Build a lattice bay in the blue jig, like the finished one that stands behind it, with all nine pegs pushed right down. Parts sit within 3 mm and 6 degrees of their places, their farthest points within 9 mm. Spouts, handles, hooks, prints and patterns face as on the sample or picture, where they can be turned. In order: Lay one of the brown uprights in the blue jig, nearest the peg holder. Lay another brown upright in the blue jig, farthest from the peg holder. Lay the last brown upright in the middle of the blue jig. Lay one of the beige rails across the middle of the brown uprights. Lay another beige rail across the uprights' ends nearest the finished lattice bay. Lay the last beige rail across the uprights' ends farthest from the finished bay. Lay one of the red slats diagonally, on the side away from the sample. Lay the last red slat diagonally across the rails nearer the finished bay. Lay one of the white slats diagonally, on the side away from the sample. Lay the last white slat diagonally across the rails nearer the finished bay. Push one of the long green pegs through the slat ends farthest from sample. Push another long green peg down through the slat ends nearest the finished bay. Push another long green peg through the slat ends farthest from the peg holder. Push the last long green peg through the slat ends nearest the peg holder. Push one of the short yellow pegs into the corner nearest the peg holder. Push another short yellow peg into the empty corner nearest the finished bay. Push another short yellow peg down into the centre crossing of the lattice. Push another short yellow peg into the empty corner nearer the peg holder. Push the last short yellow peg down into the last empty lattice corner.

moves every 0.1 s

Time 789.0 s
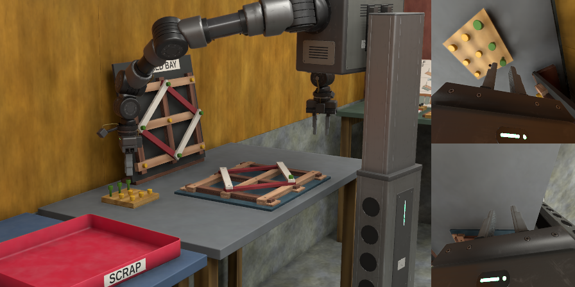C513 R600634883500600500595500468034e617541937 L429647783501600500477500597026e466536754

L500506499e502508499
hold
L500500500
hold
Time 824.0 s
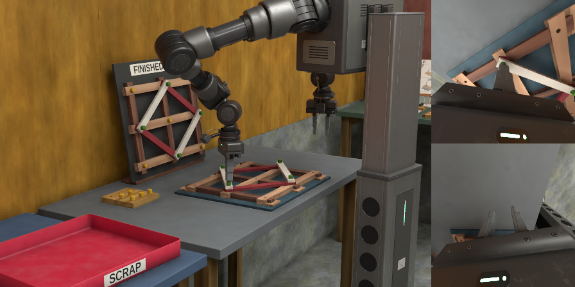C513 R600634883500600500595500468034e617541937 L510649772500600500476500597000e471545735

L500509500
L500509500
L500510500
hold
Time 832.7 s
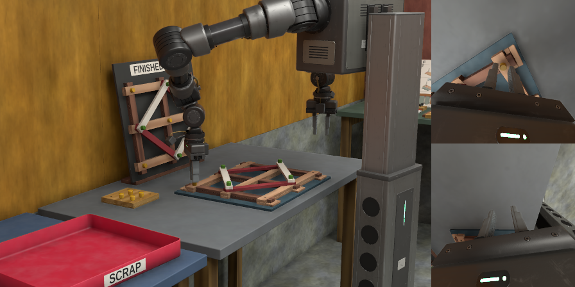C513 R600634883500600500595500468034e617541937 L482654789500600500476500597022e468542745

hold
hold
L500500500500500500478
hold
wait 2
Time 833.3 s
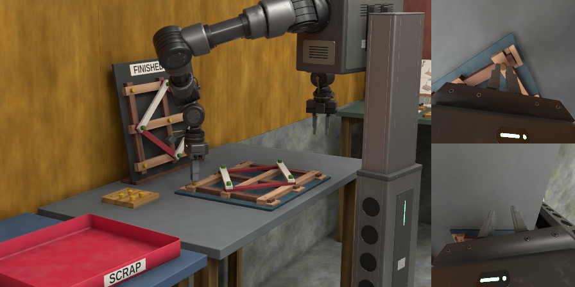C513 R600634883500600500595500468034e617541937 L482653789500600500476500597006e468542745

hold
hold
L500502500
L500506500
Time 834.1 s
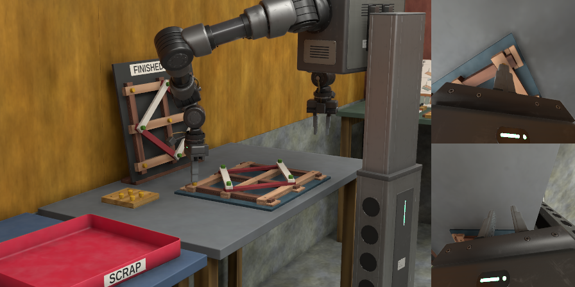C513 R600634883500600500595500468034e617541937 L482655789499600500476500597000e469543746

hold
hold
L501500500e499498502
L500490499e498492498
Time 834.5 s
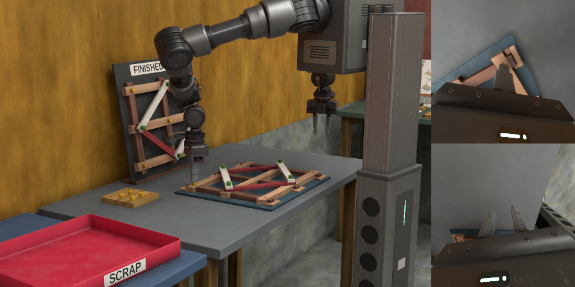C513 R600634883500600500595500468034e617542937 L482655789499600500476500597000e468543746

L495479497e497484491
L488473492500500500526e497479484
L476477483500500500500
L463485475
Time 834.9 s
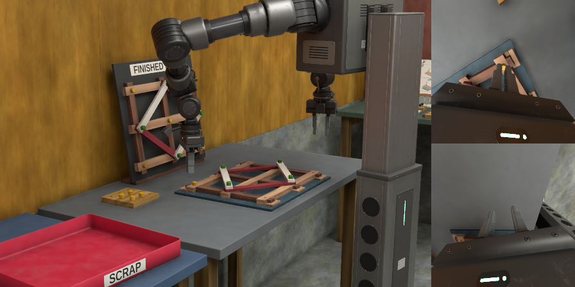C513 R600634883500600500595500468034e617541937 L477646786500600500476500597014e468535740

L454493470
L452499469
L453503469
L455504470e502496490
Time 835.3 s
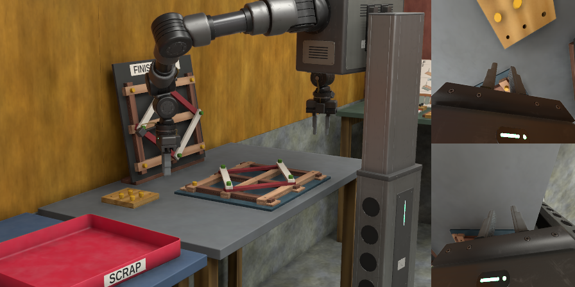C513 R600634883500600500595500468034e617541937 L458644773500600500476500597026e469532730

L460507473
L464510477
L474515483
L483517490
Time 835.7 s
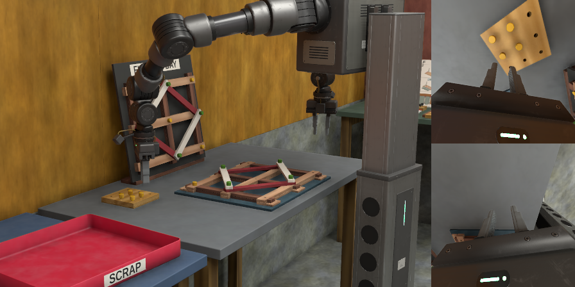C513 R600634883500600500595500468034e617541937 L443649763500600500476500597026e470533730

L492515495
L498510499
hold
L501501500
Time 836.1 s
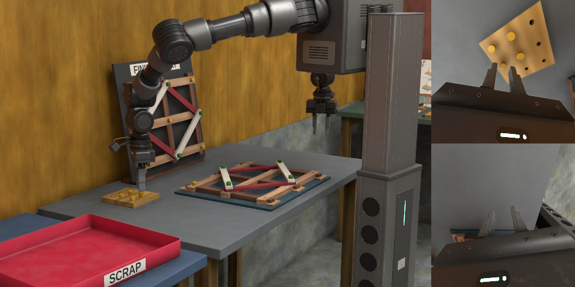C513 R600634883500600500595500468034e617541937 L441653762500600500476500597026e470537732

hold
hold
hold
L500503500
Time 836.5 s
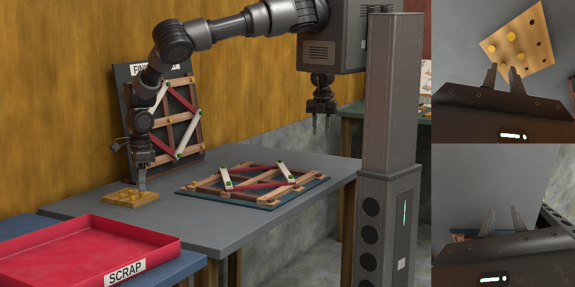C513 R600634883500600500595500468034e617541937 L441653761500600500476500597026e470537732

L500505500
L501509500
L500511500
L500510500
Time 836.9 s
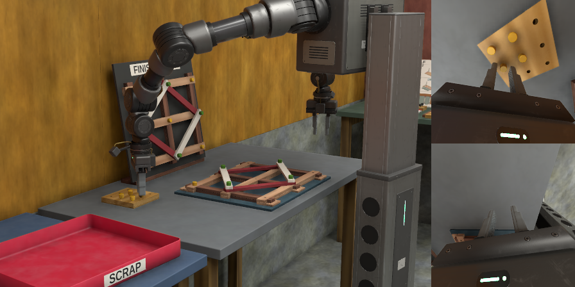C513 R600634883500600500595500468034e617541937 L441657761500600500476500597026e470539734

L500506500
hold
hold
L501500500500500500474
hold
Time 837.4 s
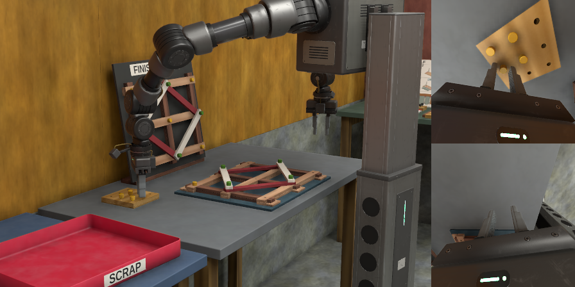C513 R600634883500600500595500468034e617541937 L441658761500600500476500597026e470540734

hold
hold
hold
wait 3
L500495500
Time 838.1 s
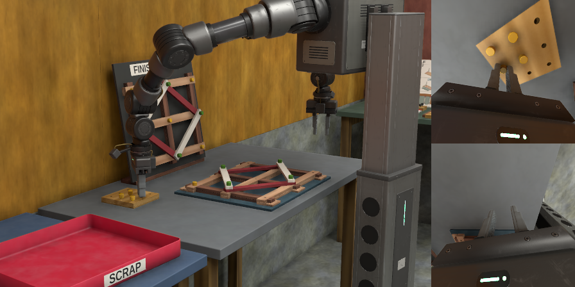C513 R600634883500600500595500468034e617541937 L442658761500600500476500597014e470540734

L501488501
L504478504
L509472511
L520474523e497483498
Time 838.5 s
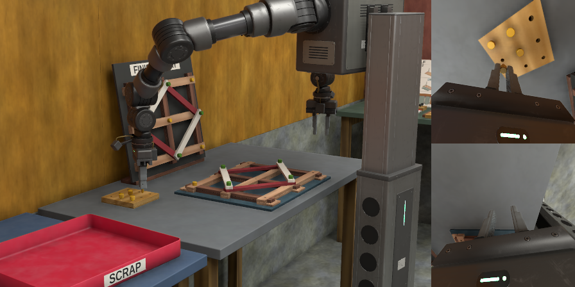C513 R600634883500600500595500468034e617541937 L443651763500600500476500597014e470535731

L531482535e496489508
L537490542e495497518
L538494545
L538497544
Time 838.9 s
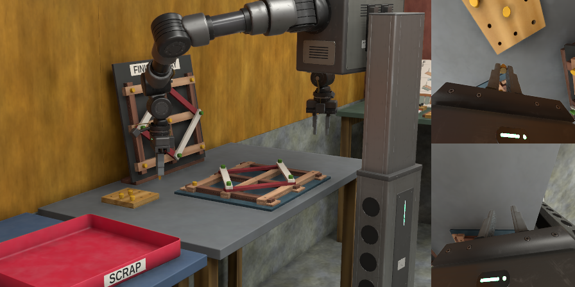C513 R600634883500600500595500468034e617541937 L457645780500600500476500597014e468533737

L539497544
L539498543
L539498544e498507540
L538498543e500507544
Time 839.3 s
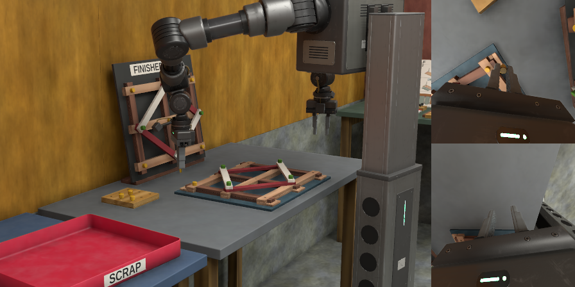C513 R600634883500600500595500468034e617541937 L473644798500600500476500597014e466536751

L538497544e502507546
L538498544e505509547
L539498544e508508550
L539498544e511508551
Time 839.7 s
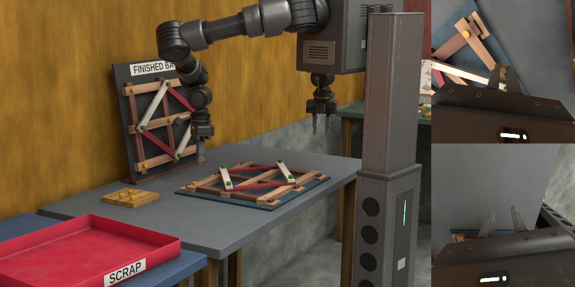C513 R600634883500600500595500468034e617541937 L489643816500600500476500597014e468539771

L538498543e514508550
L539498544e517507550
L539497544e520506550
L538497543e523506548
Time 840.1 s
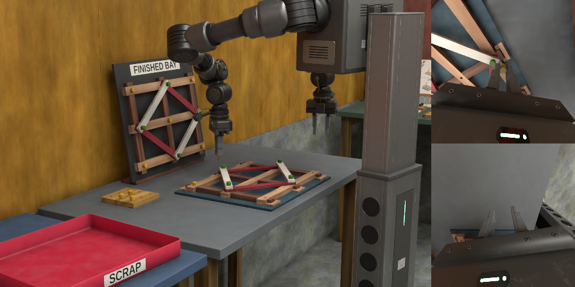C513 R600634883500600500595500468034e617541937 L505642835500600500476500597014e475542792

L538498543e526505547
L538499544
L537501543
L535504540
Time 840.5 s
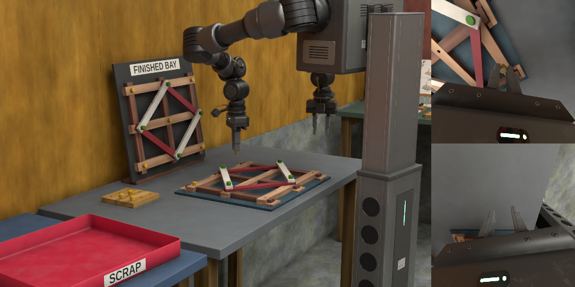C513 R600634883500600500595500468034e617541937 L520642853500600500476500597014e487545811

L531508535
L522514525
L514518516
L506516506
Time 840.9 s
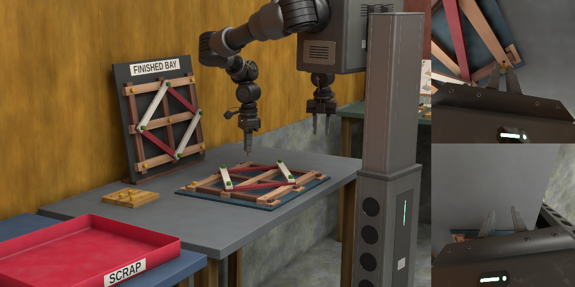C513 R600634883500600500595500468034e617541937 L530647864500600499476501597014e499549822

L501511501
L499505500
L500502500
hold
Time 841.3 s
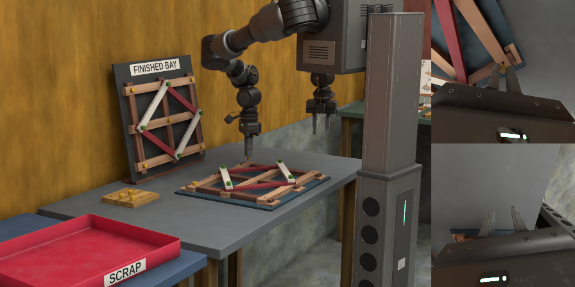C513 R600634883500600500595500468034e617541937 L530650865500600500476500597014e500551822

hold
hold
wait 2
L500504499
L500508500
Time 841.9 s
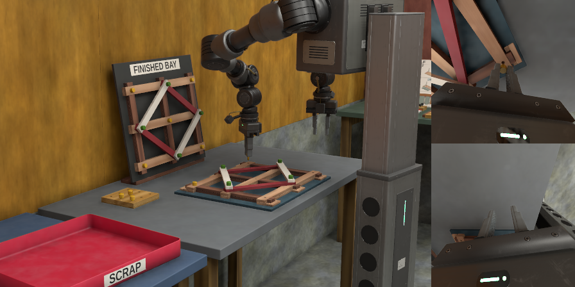C513 R600634883500600500595500468034e617541937 L530651865500600500476500597014e500552822

L501510500
L500509500
L500511500
L499512500
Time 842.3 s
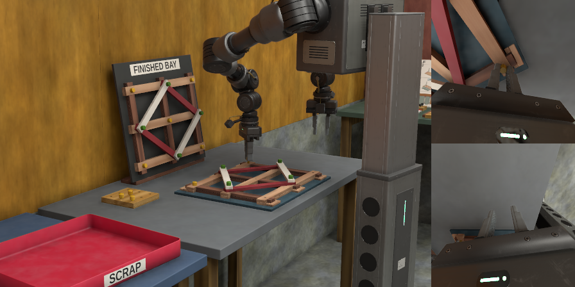C513 R600634883500600500595500468034e617541937 L530655865500600500476500597014e501554822

L500513499
L500512500
L499509500
hold
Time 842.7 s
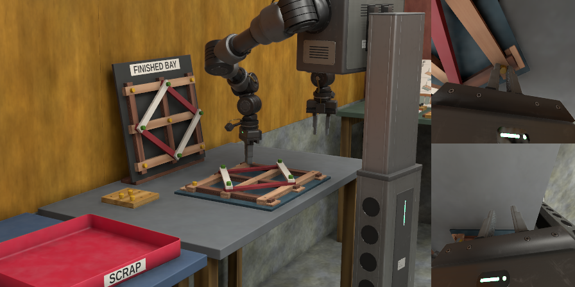C513 R600634883500600500595500468034e617542937 L531658865500600500476500597015e503556822

hold
L500502500
L500500500500500500510
L500499500500500500508
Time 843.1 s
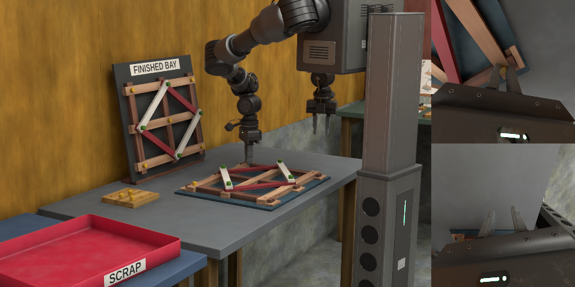C513 R600634883500600500595500468034e617542937 L531658865500600500476500597015e502556822

hold
hold
hold
L500495500
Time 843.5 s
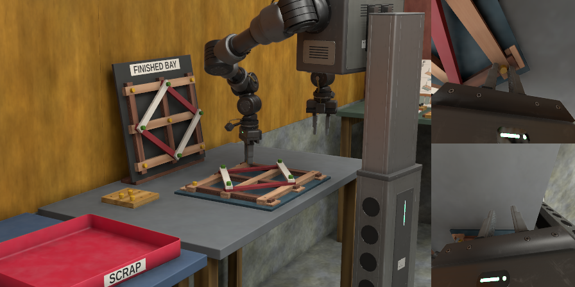C513 R600634883500600500595500468034e617541937 L531657865500600500476500597022e502556822

L499491499e496492502
L499490499
L500492499
L500495500
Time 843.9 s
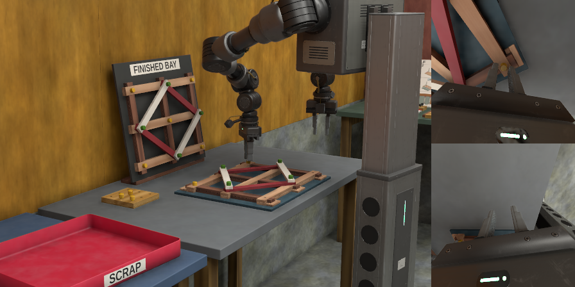C513 R600634883500600500595500468034e617542937 L530654865500600500476500597022e501553822

hold
hold
L500500500500500500478
hold
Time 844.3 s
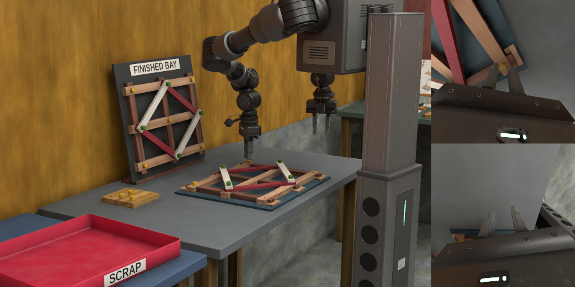C513 R600634883500600500595500468034e617541937 L530653865500600500476500597022e501553822

hold
hold
hold
hold
hold
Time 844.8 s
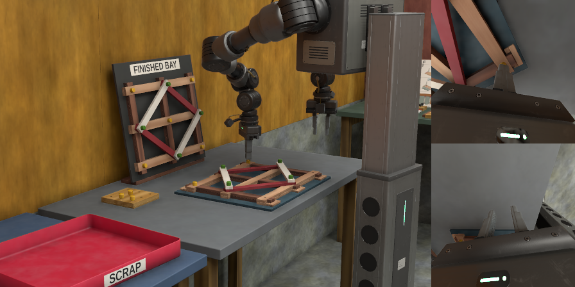C513 R600634883500600500595500468034e617542937 L530653865500600500476500597000e501553822

L501504500
L501508500
L500509499
L499509500
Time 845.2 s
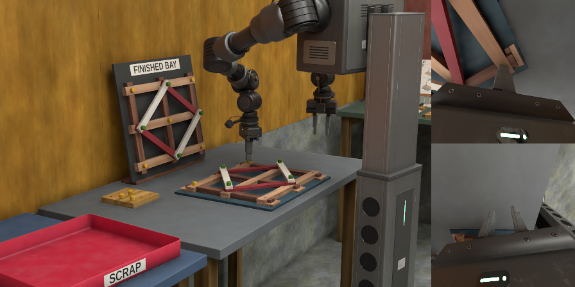C513 R600634883500600500595500468034e617541937 L530655865500600500476500597000e501554822

hold
L499510500
hold
hold
hold
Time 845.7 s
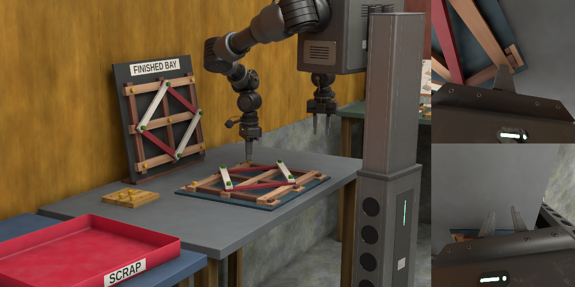C513 R600634882500600500595500468034e617542937 L530655865500600500476500597000e502554822

L500499500
L499489499
L494478495
L488472487500500500526
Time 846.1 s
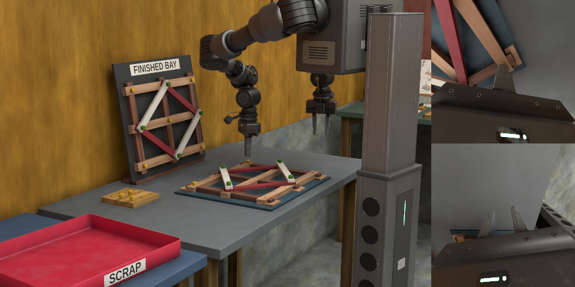C513 R600634883500600500595500468034e617542937 L529649864500600500476500597000e499551821

L476477475
L466485466e465485468
L458494460e463488460
L457498459e466490457
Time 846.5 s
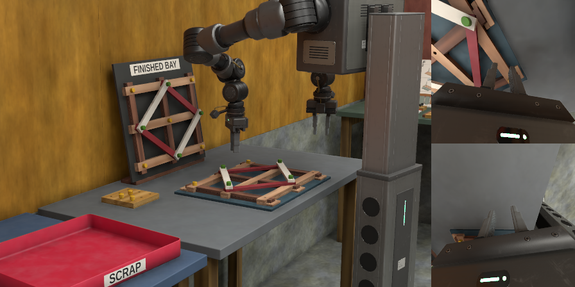C513 R600634883500600500595500468034e617541937 L515644849500600500476500597026e485545809

L458501459e470493455
L459500459e473492454
L459500458
L459500459
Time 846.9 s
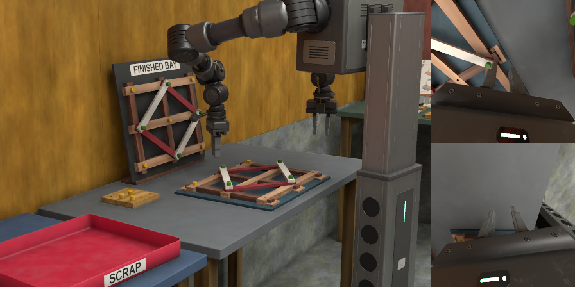C513 R600634883500600500595500468034e617542937 L498643832500600500476500597026e474542790

L458501459
L458502459
L458501459e488489455
L458501460
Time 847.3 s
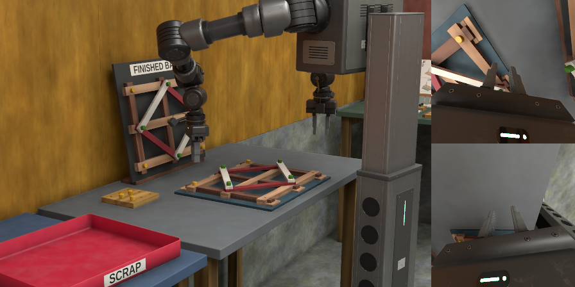C513 R600634883500600500595500468034e617542937 L480644815500600500476500597026e468538770

L459500460
L458500459
L458500459
L459501460
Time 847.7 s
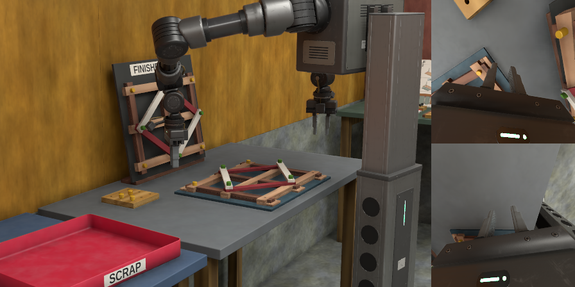C513 R600634883500600500595500468034e617541937 L463644798500600500476500597026e466535753

L458501459e500491473
L459501459
L458501459
L459503460
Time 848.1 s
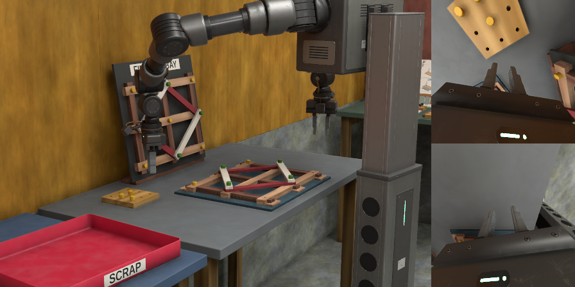C513 R600634883500600500595500468034e617541937 L446645781500600500476500597026e467533742

L462506464
L466510467
L475514476
L484516484
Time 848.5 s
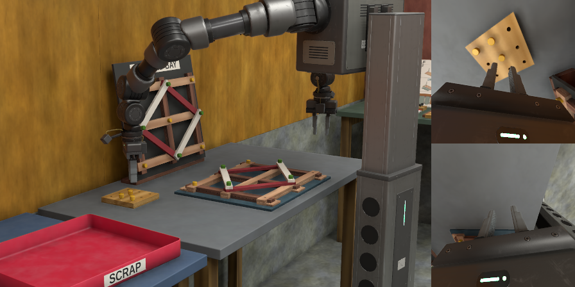C513 R600634883500600500595500468034e617541937 L433650768500600500476500597026e468535740

L493515492
L498511497
hold
L500502501
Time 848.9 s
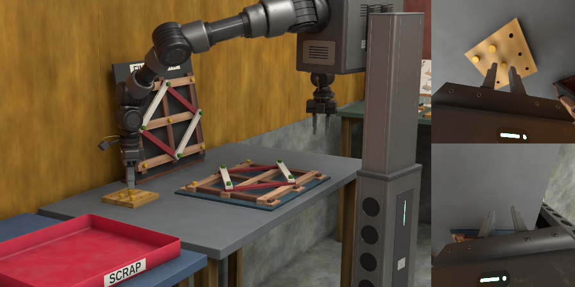C513 R600634883500600500595500468034e617541937 L432653767500600500476500597026e468539742

hold
hold
hold
L500502500
L500505500
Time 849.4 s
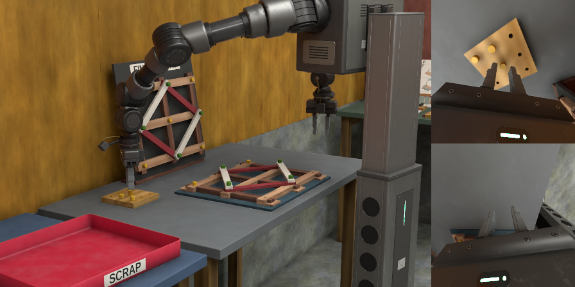C513 R600634883500600500595500468034e617541937 L432654767500600500476500597026e468540742

L500509500
L500511501
L500509501
L500506500
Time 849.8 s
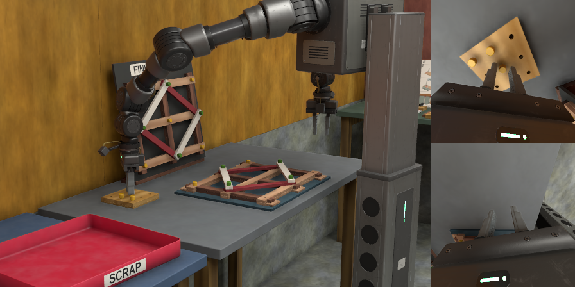C513 R600634883500600500595500468034e617541937 L432658768500600500476500597026e469543744

hold
hold
hold
L500500500500500500474
hold
